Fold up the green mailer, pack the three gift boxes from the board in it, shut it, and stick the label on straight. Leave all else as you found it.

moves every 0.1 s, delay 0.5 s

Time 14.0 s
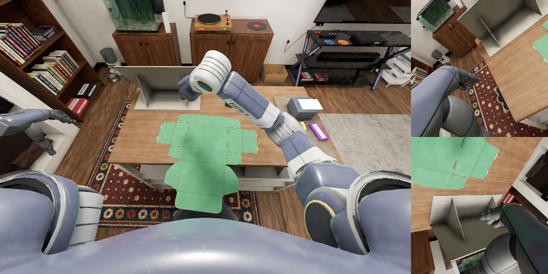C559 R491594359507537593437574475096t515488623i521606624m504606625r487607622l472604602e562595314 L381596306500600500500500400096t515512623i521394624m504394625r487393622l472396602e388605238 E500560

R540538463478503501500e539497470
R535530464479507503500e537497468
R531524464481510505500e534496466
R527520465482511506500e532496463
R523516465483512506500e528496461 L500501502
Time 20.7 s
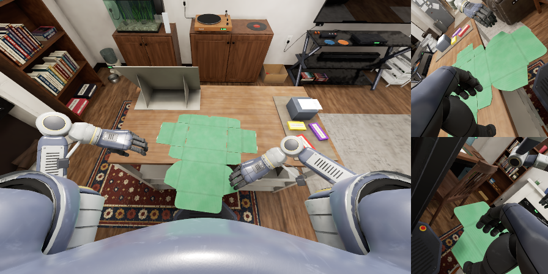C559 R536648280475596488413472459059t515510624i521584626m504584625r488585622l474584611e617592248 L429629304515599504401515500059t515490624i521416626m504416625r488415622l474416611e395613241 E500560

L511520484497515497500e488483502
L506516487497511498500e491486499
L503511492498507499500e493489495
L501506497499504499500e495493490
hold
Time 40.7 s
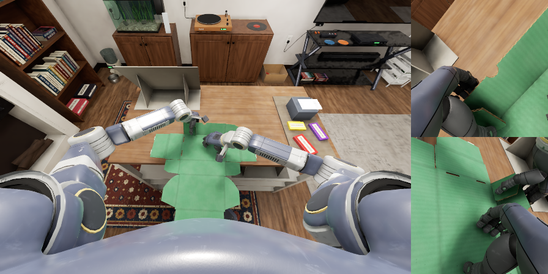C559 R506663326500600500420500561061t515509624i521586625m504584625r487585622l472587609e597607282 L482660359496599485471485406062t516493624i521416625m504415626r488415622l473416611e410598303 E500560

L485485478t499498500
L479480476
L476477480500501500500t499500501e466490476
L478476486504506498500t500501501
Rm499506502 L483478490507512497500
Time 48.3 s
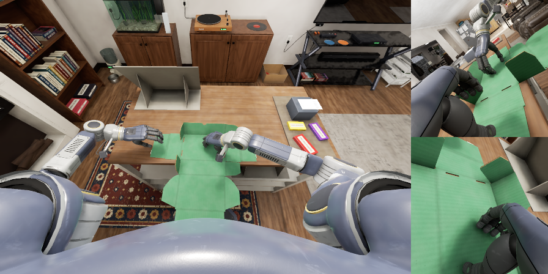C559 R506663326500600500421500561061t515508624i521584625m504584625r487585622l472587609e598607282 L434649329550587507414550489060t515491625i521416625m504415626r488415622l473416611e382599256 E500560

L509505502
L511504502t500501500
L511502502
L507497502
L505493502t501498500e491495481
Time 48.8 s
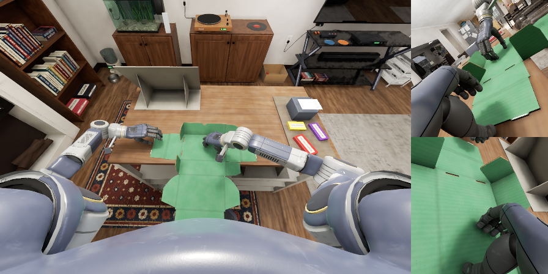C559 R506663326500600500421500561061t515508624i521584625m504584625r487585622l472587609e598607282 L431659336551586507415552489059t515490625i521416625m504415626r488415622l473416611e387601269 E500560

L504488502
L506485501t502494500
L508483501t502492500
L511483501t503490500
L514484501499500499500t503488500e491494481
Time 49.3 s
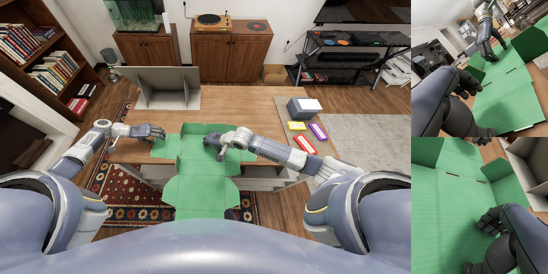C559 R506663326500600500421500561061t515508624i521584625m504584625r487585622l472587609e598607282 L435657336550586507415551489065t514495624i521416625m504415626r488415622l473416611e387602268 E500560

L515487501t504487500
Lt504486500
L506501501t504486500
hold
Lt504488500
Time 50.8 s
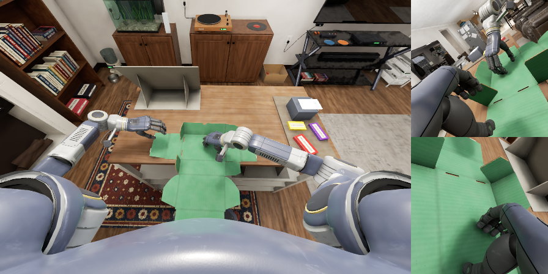C559 R506663326500600500421500561061t515508624i521584625m504584625r487585622l472587609e598607282 L438643336550586507415551489052t517482624i521416625m504415626r488415622l473416611e383597265 E500560

L517513506
L520501505499500500500
L520492504498500500500
L518482503496500499500e490493483
L516474503495500498500e488489485
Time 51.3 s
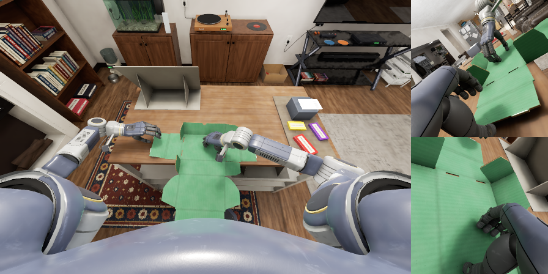C559 R506663326500600500421500561061t515508624i521584625m504584625r487585622l472587609e598607282 L431656337551586507415552489059t516490624i521416625m504415626r488415622l473415610e386600269 E500560

L516472503495501498500l500498499e488489487
L518473504494501498500t500498500l499497499e490490489
L521475504494501498500e491490491
L523477503494500498500t500497500l499496499
L526480503494500498500
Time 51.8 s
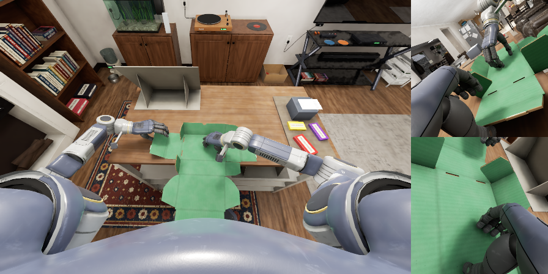C559 R506663326500600500421500561061t515508624i521584625m504584625r487585622l472587609e598607282 L441651338552585503416552486061t515492624i521416625m504415626r488415622l473415610e387601269 E500560

L529483504494500498500
L530486504494500499500t501496500e496493499
L532490504494500499500e496493501
L534495503494500499500e499497502
L532499503494500499500e500500501
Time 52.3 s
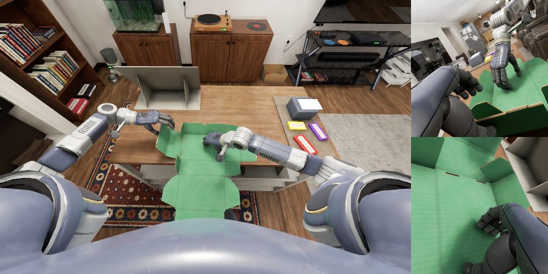C559 R506663326500600500421500561061t515508624i521584625m504584625r487585622l472587609e598607282 L452636338555583493417553482062t514492624i521416625m504415626r488415622l473415611e384595272 E500560

L520501503
hold
hold
hold
hold
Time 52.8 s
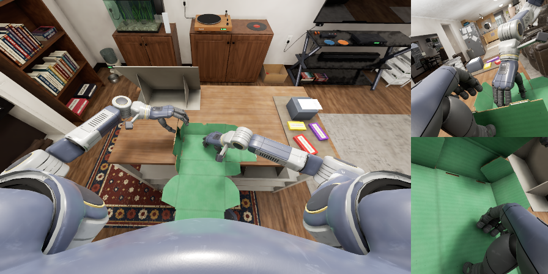C559 R506663326500600500421500561061t515508624i521584625m504584625r487585622l472587609e598607282 L470629338556581484418552476060t515490624i521416625m504415626r488415622l473414610e386593279 E500560

Le498510484
Lt501499501e504521480
Le508525479
Le510525480
Le512525481
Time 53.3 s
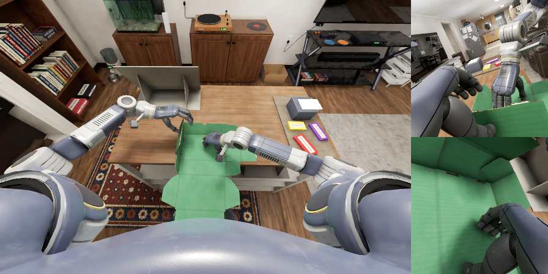C559 R506663326500600500421500561061t515509624i521584625m504584625r487585622l472587609e598607282 L473629338557581483418552475059t515490624i521416625m504415626r488415622l473414610e387593282 E500560

Lt500500499e508518483
hold
Lt500501499
L500503503499500500500
Ll500498499
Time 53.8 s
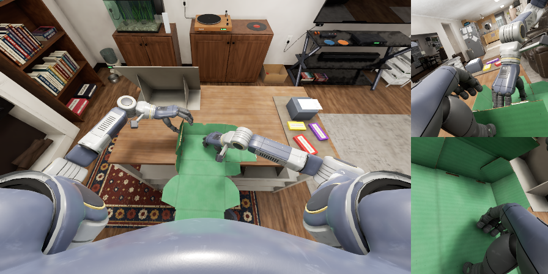C559 R506663326500600500421500561061t515509624i521584625m504584625r487585622l472587609e598607282 L473629338557580483418552475059t515489625i521416625m504415626r488415622l473414610e393604278 E500560

L499503503
L486504505502500500500
L469506508505500501500
L463511514506500502500t500500501l499497499
L466516520505500503500
L472518525504499504500e493493499
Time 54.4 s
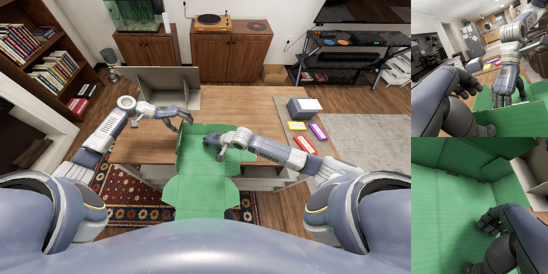C559 R506663326500600500421500561061t515509624i521584625m504584625r487585622l472587609e597607282 L473629338557580482418552475060t515491624i521416625m504415626r488415622l473414610e396607277 E500560

L476518530504498505500e494492503
L485513539505496505500e498492509
L496507547505493505500e501493511
L517503537506488507500e498501495
L537501519506483509500e493511475
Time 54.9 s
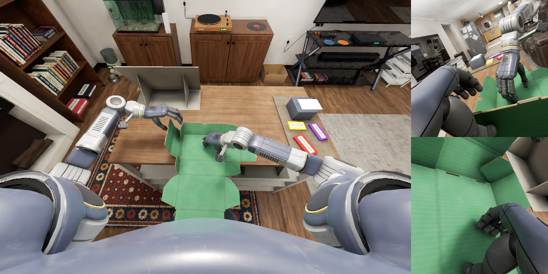C559 R506663326500600500421500561061t515509624i521585625m504584625r487585622l472587609e598607282 L459633343555583489417552479061t515491625i521416625m504415626r488415622l473416611e395606277 E500560

L547500504506479509500e489513467
L550499496505477509500
L544499492504479506500
L536500490502483504500
L530501489501486503500
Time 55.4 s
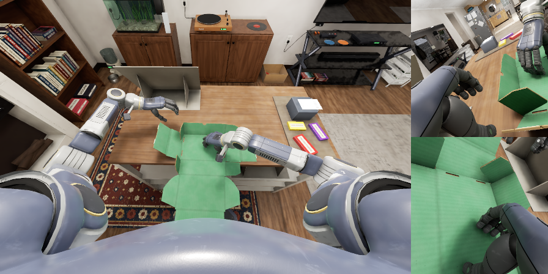C559 R506663326500600500421500561061t515508624i521584625m504584625r487585622l472587609e598607281 L455637362546589503415545473060t515491625i521416625m504415626r488415622l473416611e397602286 E500560

L525501492501488502500
L513501497500493501500e504512488
Le498505489
hold
L500504503500500500500
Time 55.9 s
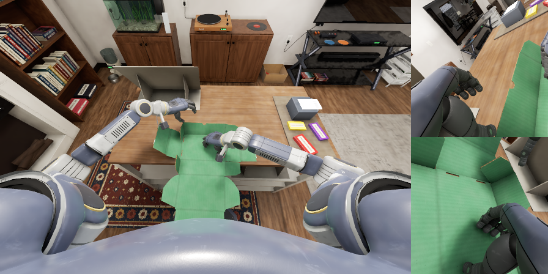C559 R506663326500600500421500561061t515509624i521585625m504584625r487585622l472587609e597607282 L477637360527594523424535445060t515491625i521416625m504415626r488415622l473416611e394603281 E500560

hold
hold
hold
hold
L500503502
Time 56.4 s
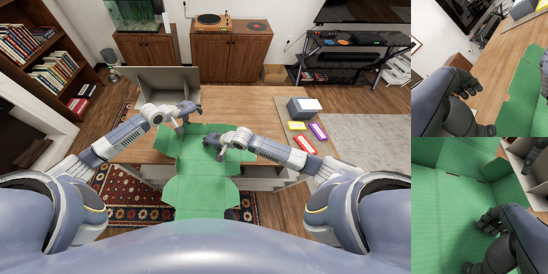C559 R506663326500600500421500561061t515509624i521585625m504584625r487585622l472587609e597607282 L483636357522594526430534438060t515491625i521416625m504415626r488415622l473416611e396605281 E500560

hold
L500503502
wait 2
L501516503497500502500
L502529504494500503500
L502533504494500503500
L501533504494500503500e502504496
L501532503494501503500
L501529501493502502500
L500522497493507499500
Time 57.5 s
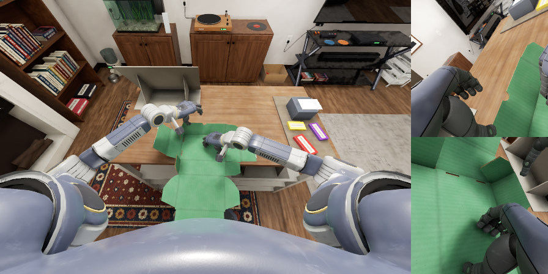C559 R506663326500600500421500561061t515509624i521585625m504584625r487585622l472587609e597607282 L484639357521594525430533437060t515491625i521416625m504415626r488415622l473416611e397606281 E500560

L498514493493511496500
L498511492492513495500
L500511493492513495500i501500500
L501510495494512496500
L501510496495511497500i501501500
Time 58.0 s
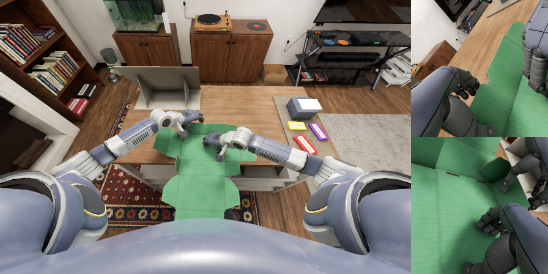C559 R506663326500600500421500561061t515509624i521585625m504584625r487585622l472587609e597607282 L485655357516598514427521435060t515491625i521416625m504415626r488415622l473416611e400607285 E500560

L500510500
L500512502499502500500t500500499e494500494
L500515502
L500518502
L500518502
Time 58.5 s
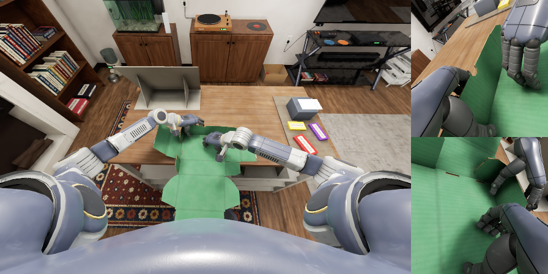C559 R506663326500600500421500561061t515509624i521585625m504584625r487585622l472587609e597607282 L485660351526597496416520449061t515491625i521415625m504415626r488415622l473416611e401606287 E500560

Lt499501501i500501500
Lt498501501
hold
R502508501
R502492502 Lt497502502
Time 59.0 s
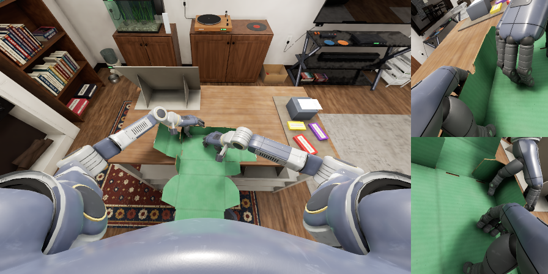C559 R506663327500600500421500561060t515509624i521585625m504584625r487585622l472587609e597607282 L485661351527596492414520453060t516490623i521415625m504415626r488415622l473416611e403606290 E500560

R503474503m500499500 Lt496502502
R506463507499502499500t500499500i500499500
R510465512497505498500m500501500 Lt495502501
R513477517496507497500e507487506
R509493513498505498500 Lt495504500i500501501
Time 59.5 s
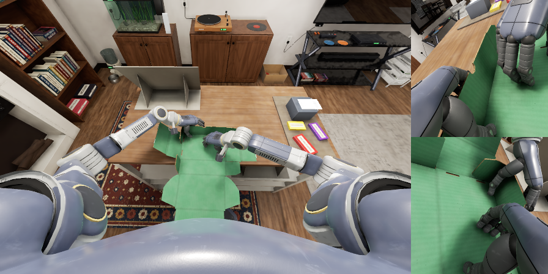C559 R506663327500600500421500561060t515510624i521585625m504585625r487585622l472587609e597607283 L485661352525596492414519453059t517490623i521416625m504415626r488415622l473416611e403605291 E500560

Lt498499499i500503500m500502499r500506500l499502499
Lt499494499i500505500m500503499l499503499
R500502503500500500500 L500503504500500500500t499490499i500506499m500504499r500505500
Lm500502500l500501499
Lt500491499i500502500r500497500l500499500
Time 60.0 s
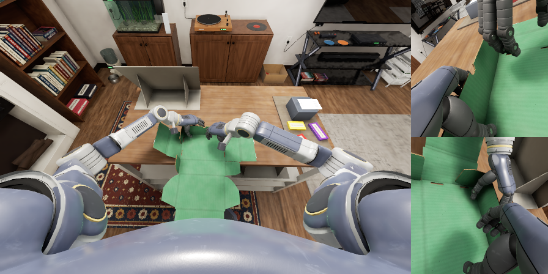C559 R510646330503600496425505566060t515510624i521585625m504584625r487585622l472587609e600601287 L485661351525596491414518453059t517490625i521416625m504415626r488415622l473416611e403605291 E500560

Lt500491499i500507500m500507500r500507500l500507500
R500501500
L499502502i500506500m500506500r500509500l500507499
R507499510498504498500 L498507502501501499500t499498500i500504500m500504500r500506500l500505500
R517495520496510496500 L498514500502501498500t499500500i500502500r500505500l500504500
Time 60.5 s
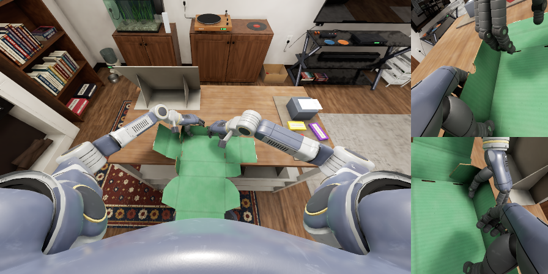C559 R511646330503600496426505568060t515509624i521585625m504584625r487585622l472587609e600601286 L485661351524597490413517453047t516483624i521422625m504419625r488421622l472419610e403604290 E500560

R526491530494515495500 L498513500t499501500m500502500r500504500l500504500
R531490536493518494500 L499512500501501499500t498502501
R529495541492518494500e501484514 Lt499504501
R524504543491517495500e496486517
R520509543491516495500e492489517 Lt498505501
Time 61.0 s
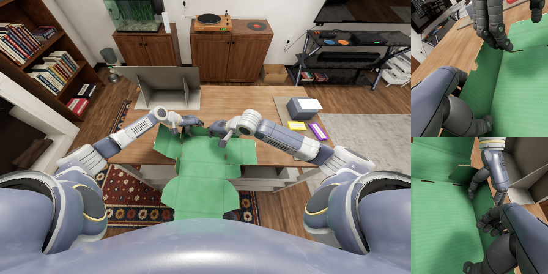C559 R513645332504600495428506569060t515509624i521585625m504584625r487585622l472587609e600600287 L485661350525596491414519453034t517477624i521429625m504427625r488430622l472428609e403605289 E500560

R518511542491515495500e490489517
R514520532492511497500
R509532519495506498500
R505537506497504498500 Li500499500
R502535497499504499500
